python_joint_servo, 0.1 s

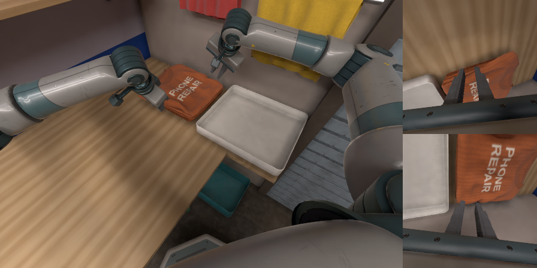R joints 79 50 -73 107 -122 84 -66, 718 -311 980, 51 -6 -86, 75 52 41, 24. L joints 80 17 -81 105 57 -87 28, 646 -43 944, 42 -16 -89, 79 55 27, 24. Torso joints 687. Base. Head -20 52. Camera 127 -27 1405, 57 -21 -79, -34 -94 0
right.servo_j([1.371, 0.877, -1.281, 1.867, -2.134, 1.470, -1.157])
right.gripper.move(0.024)
left.servo_j([1.392, 0.293, -1.412, 1.839, 1.002, -1.520, 0.485])
left.gripper.move(0.024)
torso.move(0.687)
base.move(0.000, 0.000, 0.000)
head.move(-0.349, 0.908)

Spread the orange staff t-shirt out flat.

right.servo_j([1.371, 0.876, -1.281, 1.869, -2.134, 1.472, -1.155])
left.servo_j([1.378, 0.372, -1.383, 1.790, 1.054, -1.456, 0.374])
